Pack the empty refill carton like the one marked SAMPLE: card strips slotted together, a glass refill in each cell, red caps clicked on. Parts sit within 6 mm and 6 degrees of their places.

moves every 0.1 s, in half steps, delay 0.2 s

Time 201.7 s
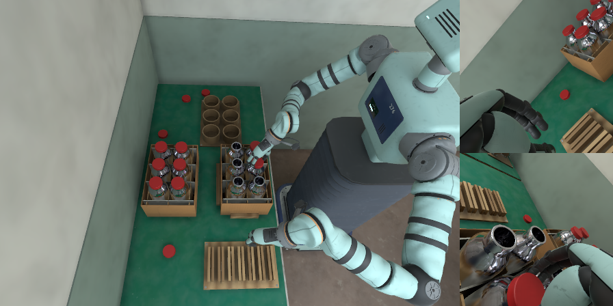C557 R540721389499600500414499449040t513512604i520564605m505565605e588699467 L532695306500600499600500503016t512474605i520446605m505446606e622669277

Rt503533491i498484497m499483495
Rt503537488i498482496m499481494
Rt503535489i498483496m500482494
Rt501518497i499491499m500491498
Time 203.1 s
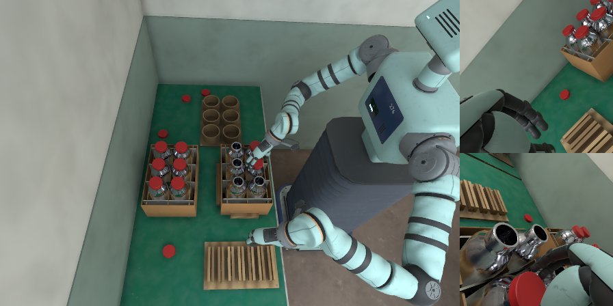C557 R540723389499600500414499449063t512501605i520577606m505577605e588700468 L533695306500600499600500503016t512474605i520446605m505446606e622669277

Rm500499500
R502482502
R504456502
R503434516
R500420536
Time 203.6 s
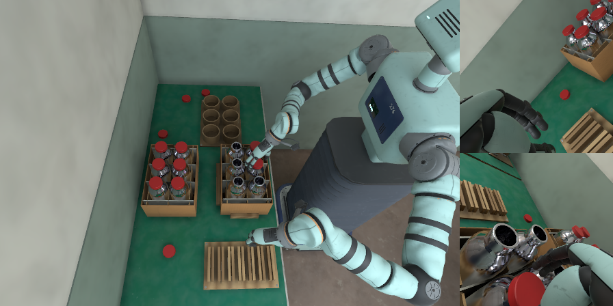C557 R540721389499600500414499449068t512499605i520579606m505580605e588699467 L533695306500600499600500503016t512474605i520446605m505446606e622669277

R499422560e480474535
R498432578
R498446576
R501462558
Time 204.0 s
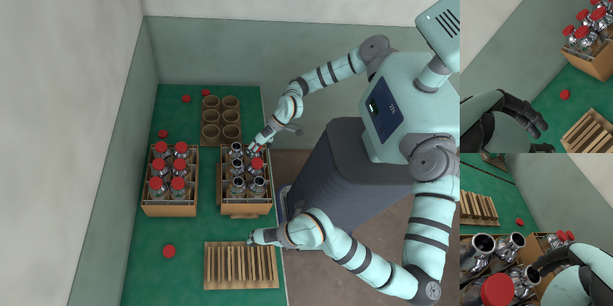C557 R540706396498600500414498449067t512499605i520579606m505579605e584695471 L533695306500600500600500503016t512474605i520446605m505446606e622669277

R502476534
hold
hold
R502498502
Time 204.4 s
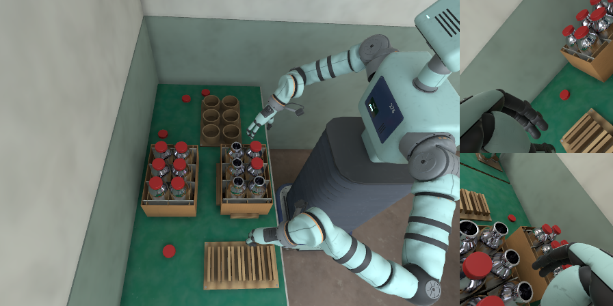C557 R539697409498600500414498449067t512499605i520579606m505579605e583692480 L533695307500600499600500503016t512474605i520446605m505446606e622669277

hold
hold
hold
R502496504
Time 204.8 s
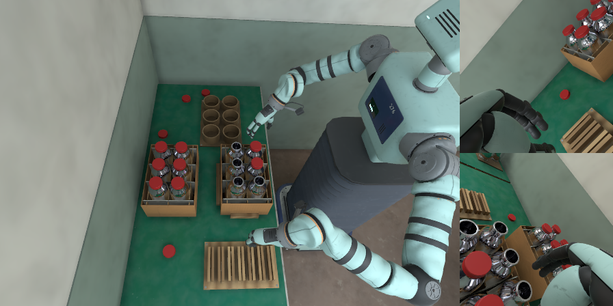C557 R539697409499600500414499449067t512499605i520579606m505579605e583692480 L533695306500600500600500503016t512474605i520446605m505446606e622669277

hold
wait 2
R502496502
Re494504498 L502494502e496504500
Re488508495 Le494508498
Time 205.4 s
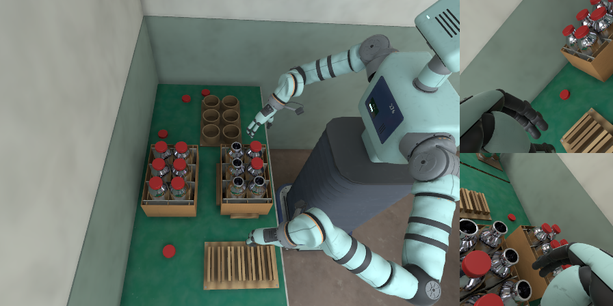C557 R539697409499600500414499449067t512499605i520579606m505579605e583692481 L533695306500600499600500503016t512474605i520446605m505446606e622669277

R502496502e484510497 Le494510496
Re482510497 L502494502e492508496
R502494502e478510497 Le492510494
Re474512497 Le490512493
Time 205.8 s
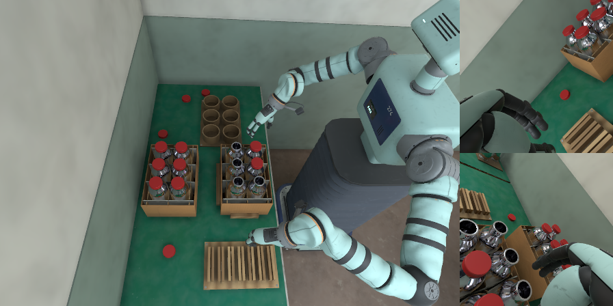C557 R539697409499600500414499449067t512499605i520579606m505579605e581693480 L533695306499600499600501503016t512474605i520446605m505446606e621670276

Re470512498 Le490512493
Re468510498 Le490512493
Re466508500 Le488512493
Re464506502 Le488514493
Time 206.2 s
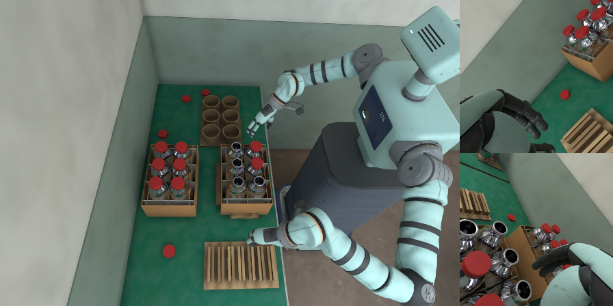C557 R539697409499600500414499449067t512499605i520579606m505579605e576696480 L533695306500600499600500504016t512474605i520446605m505446606e620672275

Re464502502 Le488514493
Re464500502 Le490514495
Re466498502 Le488514495
Re466498504 Le490514495
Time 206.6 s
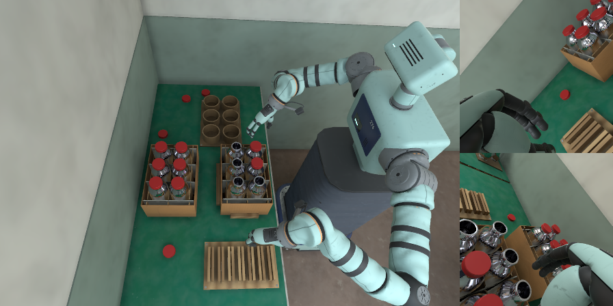C557 R539697409499600500414499449067t512499605i520579606m505579605e568697481 L532695306500600499600500503016t512474605i520446605m505446606e618675273

Re466496504 Le490514497
Re468496502 Le488514497
R502496502e474496503 Le490514499
Re480498501 L504498502e492512500
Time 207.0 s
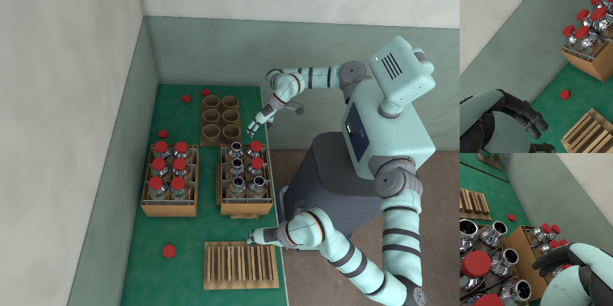C557 R539697409499600500414499449067t512499605i520579606m505579605e560697482 L533695306500600499600501503016t512474605i520446605m505446606e616677272

R504498502e482500501 Le492510500
Re486502501 Le492510500
L502498502
R502498502e494504498 Le492508502
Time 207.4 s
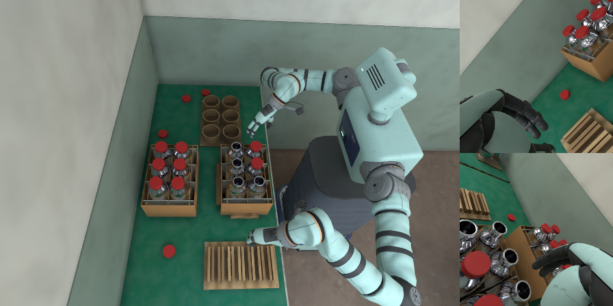C557 R539697409499600500414499449067t512499605i520579606m505579605e555695483 L533695306499600499600501503016t512474605i520446605m505446606e615679272

hold
hold
hold
hold
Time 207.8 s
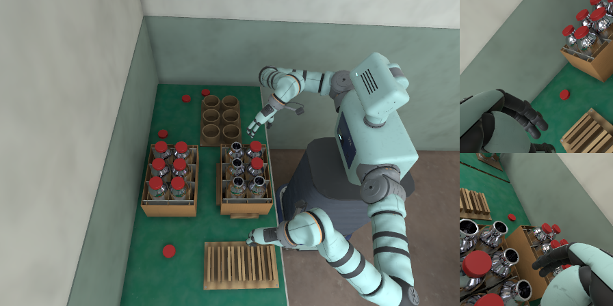C557 R539697409499600500414499449067t512499605i520579606m505579605e554695483 L533695307500600499600500503016t512474605i520446605m505446606e614680272

hold
hold
B505499504
B516495515
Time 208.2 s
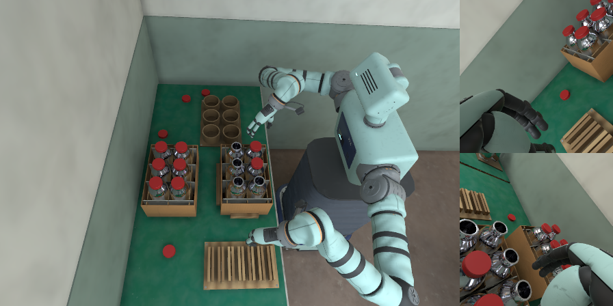C557 R539697409499600500414499449067t512499605i520579606m505579605e554695483 L533695307500600499600500503016t512474605i520446605m505446606e614680272

B530492527
B541490536
B545489540
B543489538
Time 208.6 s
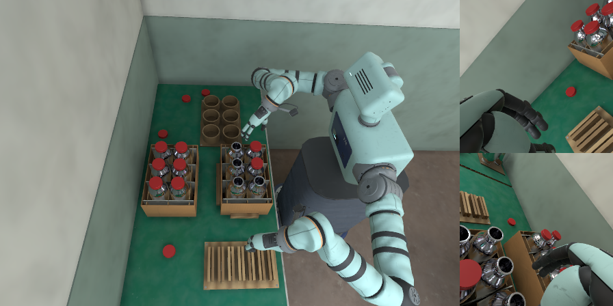C557 R531697405498600500417499444067t512499605i520579606m505579605e543695480 L530694302499600499600501509016t512474605i520446605m505446606e613681272

B534491530
B520495518
hold
hold
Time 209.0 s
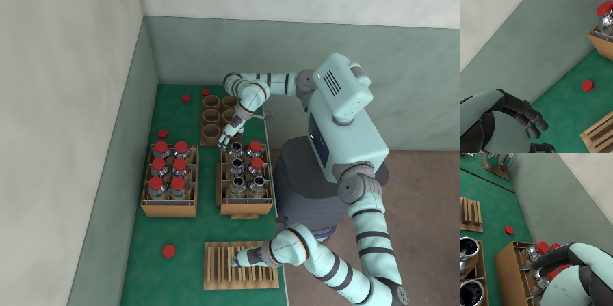C557 R512698395499600500424499435067t512499605i520579606m505579605e517695471 L522696292500600499598500520016t512474605i520446605m505446606e610680271

hold
hold
hold
hold
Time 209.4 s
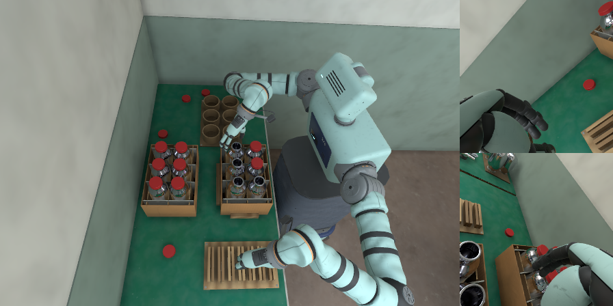C557 R514697394498600500424499435067t512499605i520579606m505579605e515694469 L524695292499600499598501520016t512474605i520446605m505446606e610680271

hold
hold
R503496503
hold
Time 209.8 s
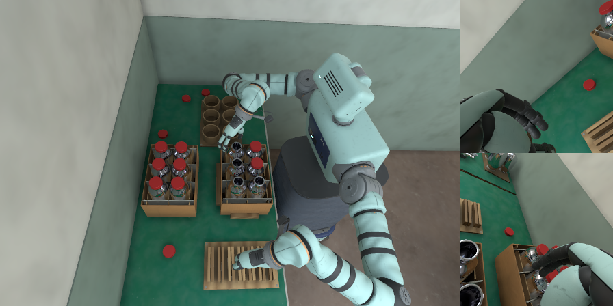C557 R513697394499600500424499435067t512499605i520579606m505579605e515695469 L523695292500600499598500520016t512474605i520446605m505446606e610680271

E493495
E473481
E449463
R504496503 E435453
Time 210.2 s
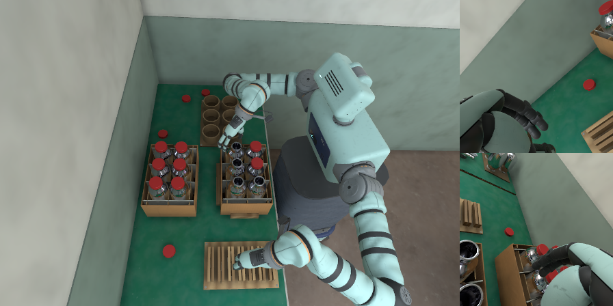C557 R513697394499600500424499435067t512499605i520579606m505579605e515695469 L523695292500600499598500520016t512474605i520446605m505446606e610680271

E442459
hold
hold
hold
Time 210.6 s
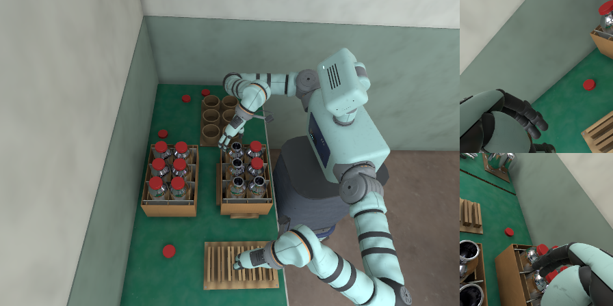C557 R513697394499600500424499435067t512499605i520579606m505579605e515695469 L523695292500600499598500520016t512474605i520446605m505446606e610680271

hold
hold
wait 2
R496496530500506500500
R490494559500510500500
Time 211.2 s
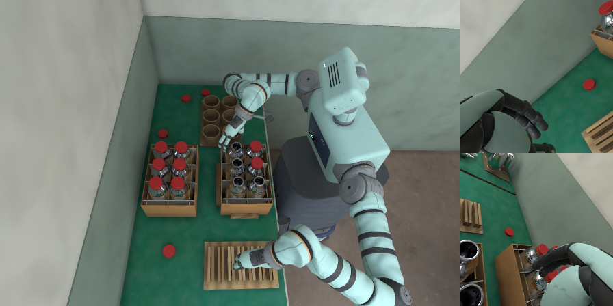C557 R513697394499600500424499435067t512499605i520579606m505579605e515695469 L523695292500600499598500520016t512474605i520446605m505446606e610680271

R484492583500514500500e516502573
R480492600500520500500e525504584
R478494606500522500500e533502590
R478494606500520500500e541502587
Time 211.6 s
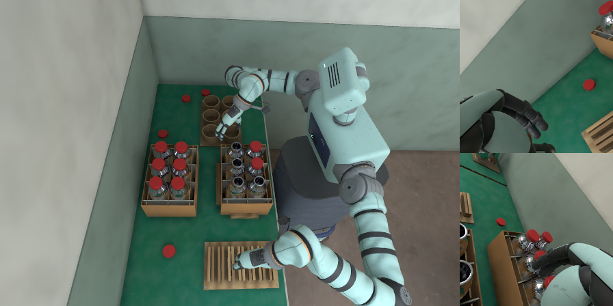C557 R509696408498600500418499442067t512499605i520579606m505579605e517694480 L523695292500600499598500520016t512474605i520446605m505446606e610680271

R478492606502520498500e544506583
R478492606502522498500e548508575
R478496606502522500500e552512570
R476500606502522500500e553518562
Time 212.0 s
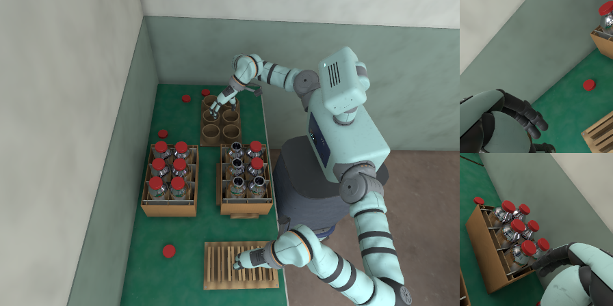C557 R504695432499600499410499456067t512499605i520579606m505579605e525695501 L523695292500600499598501520016t512474605i520446605m505446606e610680271

R476512604502522500500e554530552
R478524602502524500500e553542542
R479538598502526500500e553556532
R481550594502526500500e550566520
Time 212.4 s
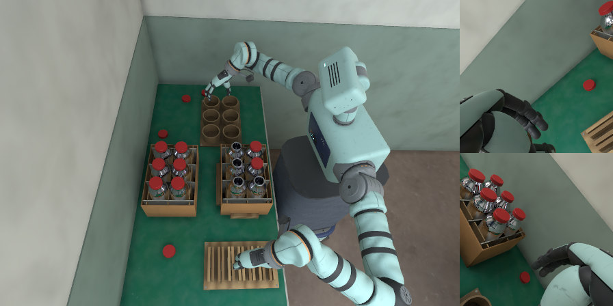C557 R498697454499600499404499471067t512499605i520579606m505579605e538699515 L523695292500600499598501520016t512474605i520446605m505446606e610680271

R483558588502526500500e547576506
R482564584502526500500e542580493
R482566584502526500500e546572493
R482566584502526500500e546560493
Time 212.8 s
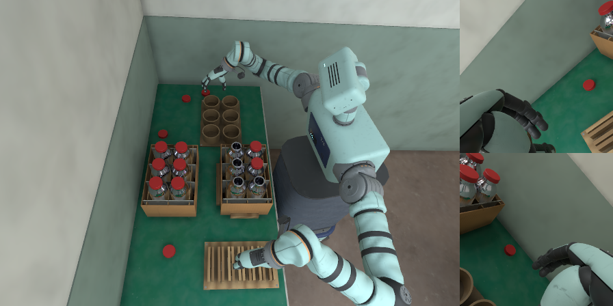C557 R494709474499600499400499490067t512499605i520579606m505579605e549714520 L523695292500600499598500520016t512474605i520446605m505446606e610681271

R482566584504526500500e539562481
R484566583504526500500e530566470
R484566583502526500500e525560466
R482566582502526500500e524550468
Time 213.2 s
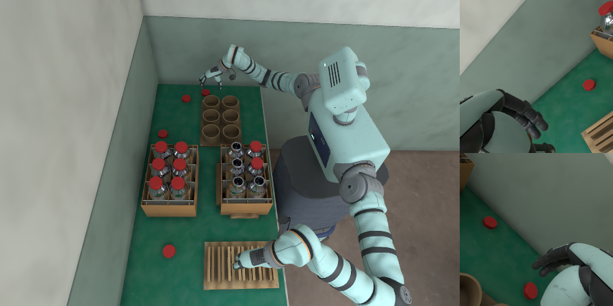C557 R489724493499600499400499509067t512499605i520579606m505579605e559728518 L523695292500600499598500520016t512474605i520446605m505446606e610680271

R484566583502526500500e520538474
R484568583502524500500
R484568581502524500500
R484566579502526500500
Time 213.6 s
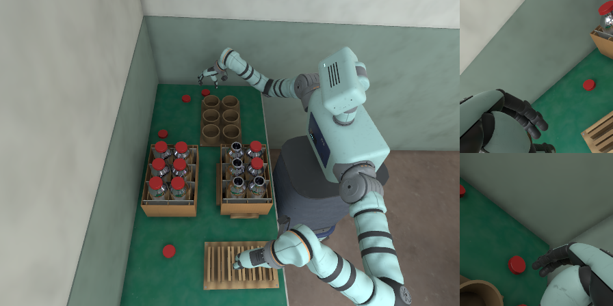C557 R485739511500600499404500528067t512499605i520579606m505579605e565739512 L523695292500600499598500520016t512474605i520446605m505446606e610681271

R487568571502524500500
R490568557502518502500
R494560533502510502500
R499546514
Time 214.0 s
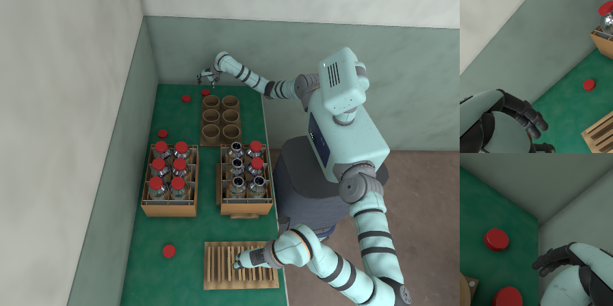C557 R481754528501600499410501544067t512499605i520579606m505579605e568742511 L523695292500600499598500520016t512474605i520446605m505446606e610681271

R502526504
hold
hold
hold
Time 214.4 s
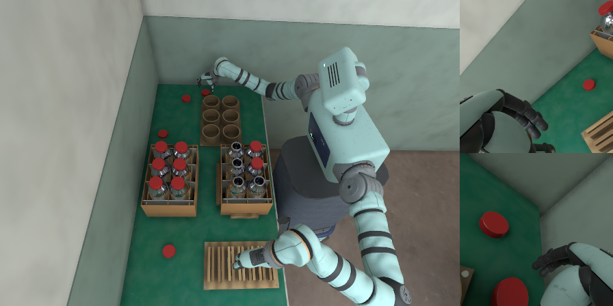C557 R481762531500600500412500547067t512499605i520579606m505579605e570743510 L523695292500600499598500520016t512474605i520446605m505446606e610681271

hold
hold
R500496496
hold
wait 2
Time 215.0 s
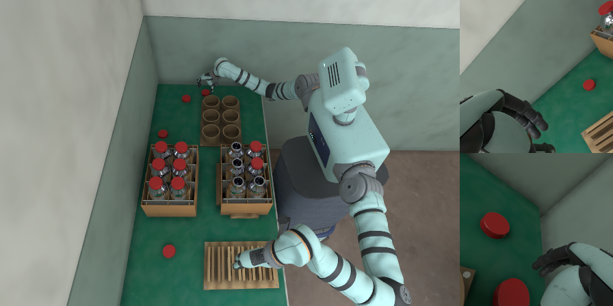C557 R480762530500600500412500547067t512499605i520579606m505579605e570744510 L523695292500600499598500520016t512474605i520446605m505446606e610681271

Re500494506
Re510474531
Re518454553
Re519444559
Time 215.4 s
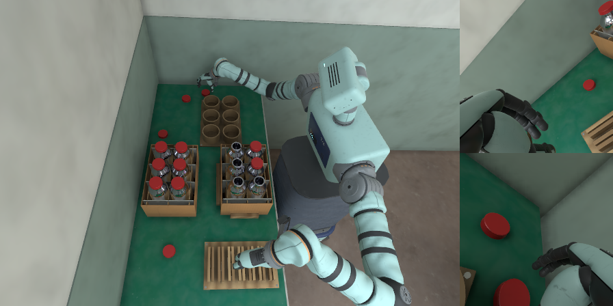C557 R480762530500600501412500547067t512499605i520579606m505579605e570743511 L523695292500600499598500520016t512474605i520446605m505446606e610681271

Re514440555
Re507452540
hold
hold
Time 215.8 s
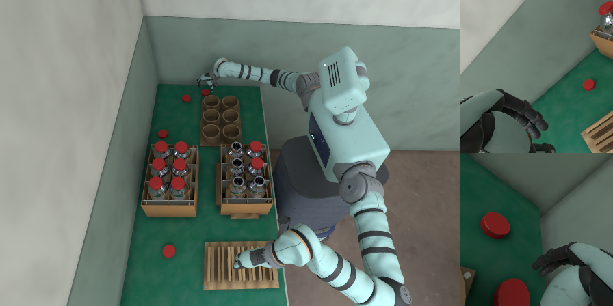C557 R480762531500600501412500547067t512499605i520579606m505579605e574732523 L523695292500600499598500520016t512474605i520446605m505446606e610681271

R502510498498500500500m500499500
R504524496t500504500i500496500m500495500
R504528498498500502500
R504524500t500504500m500495500
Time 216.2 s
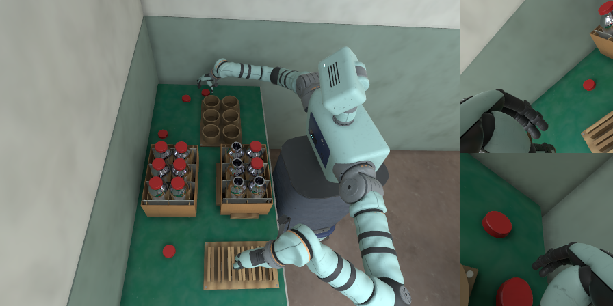C557 R480764530500600500412500547067t512499605i520579606m505579605e575729525 L523695292500600499598500520016t512474605i520446605m505446606e610681271

R502514500t500504500i500497500m500495500
R500506500t500504500i500496500m500495500
Rt500504500m500495500
Rt500504500i500496500m500495500
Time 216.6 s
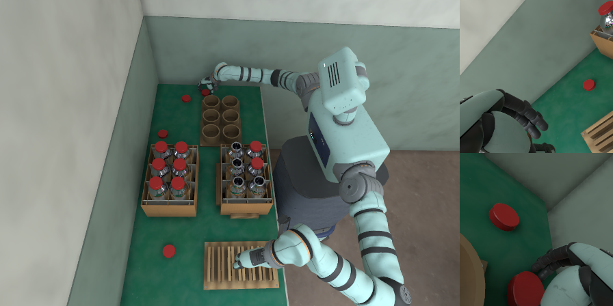C557 R480769530499600499412500547056t513504605i520575606m505572605e576732523 L523695292500600499598500520016t512474605i520446605m505446606e610681271

Rt500504500i500496500m500495500
Rt500504500i500496500m500495500
Rt500504500i500496500m501495500
Rt500499500i500495500m501500500
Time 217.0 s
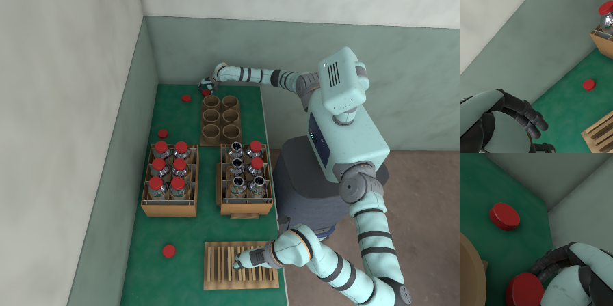C557 R480769530499600499412500547047t513508605i520570606m505567605e576732523 L523695292500600499598500520016t512474605i520446605m505446606e610681271

Ri500495500
R502492498i500495500
R502470496t500508500m500495499
R504444496t502526495i499489497m499487496
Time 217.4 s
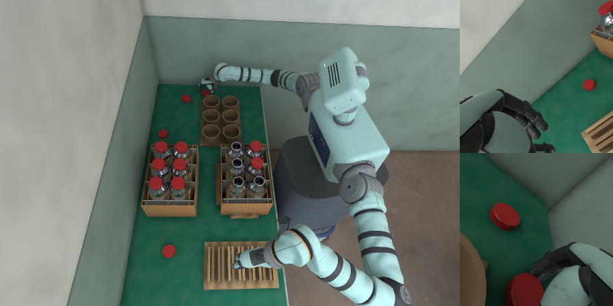C557 R480769530499600499412500547045t513507605i520565606m506566606e576732523 L523695292500600499598500520016t512474605i520446605m505446606e610681271

R503418490500498500500t504541487i498482495m499481493
R500402480500494500500t504544484i498479493m499480492
R501400464500482500500t504544483i497476493m499477492
R502404450500470500500
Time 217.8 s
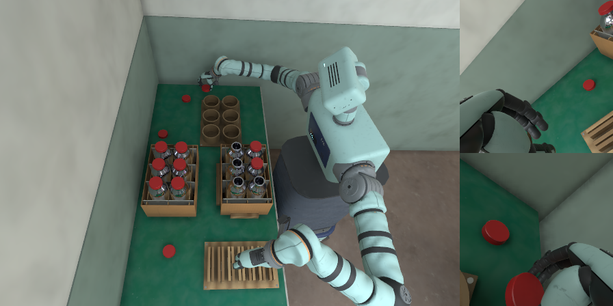C557 R481756528499600499411500546040t513511604i520564605m505564605e575728526 L523695292500600499598500520016t512474605i520446605m505446606e610681271

R502408442500466500500
R501410438500466498500
R503414436498466498500
R503414432498464500500
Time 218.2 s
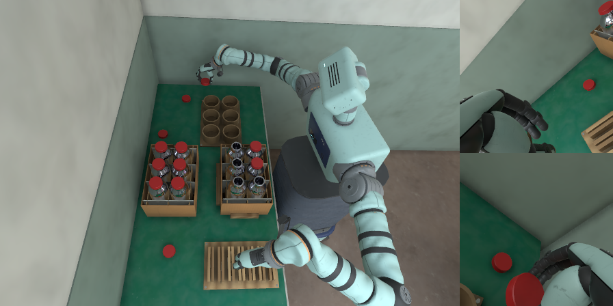C557 R481735517499600500403499526040t512511605i520564605m504564605e572718530 L523695292500600499598500520016t512474605i520446605m505446606e610681271

R503416430498464500500
R504422425498466500500e462454497
R508436415498468500500e459462491
R509450405498472500500e459462489
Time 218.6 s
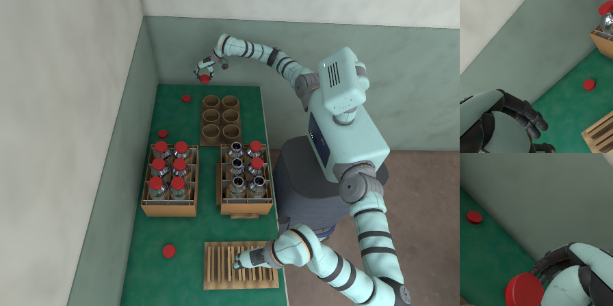C557 R481718501500600500400500500040t512511605i520564605m504564605e566707532 L523695292500600499598500520016t512474605i520446605m505446606e610681271

R510460401498474500500e457464485
R512468399498474500500e454472481
R516480398498478500500e452484476
R520490396498480500500e450494470
